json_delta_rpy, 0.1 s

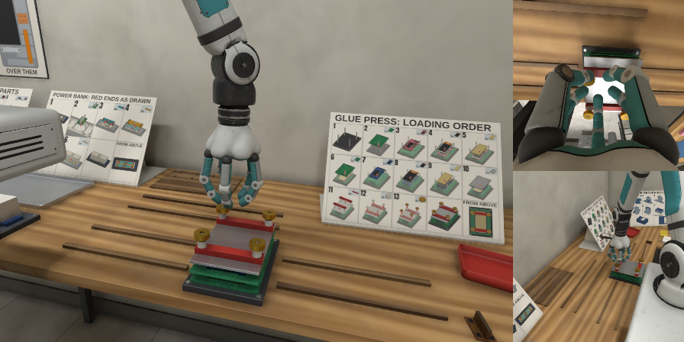R 328 -321 119, 0 0 -100, -78 -62 0, 34, tips 0 -25 146, 24 -8 147, 15 20 146, -15 20 146, -24 -8 147. Base. Camera -199 -474 361, 93 19 -32, 21 -98 4

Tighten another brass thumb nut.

{"arm": {"position": {"x": 0.0, "y": -3.8, "z": 0.1}, "rotation": {"roll": 0.0, "pitch": 0.0, "yaw": 10.8}, "grip": 0.22}}
